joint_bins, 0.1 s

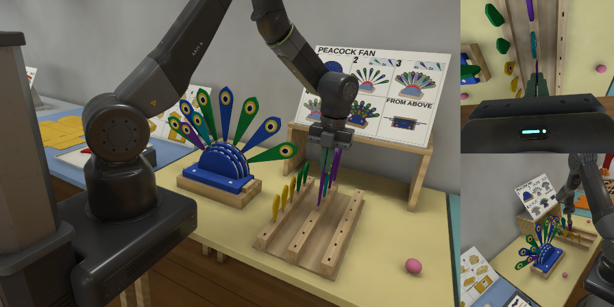R joints 31 49 80 0 51 -31, 488 -334 185, 0 0 -100, 0 -100 0, 3. Torso joints 536. Base. Camera -319 -504 557, 79 47 -40, 53 -85 3

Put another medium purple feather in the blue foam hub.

128 124 127 128 133 128 0 128 128 128 128
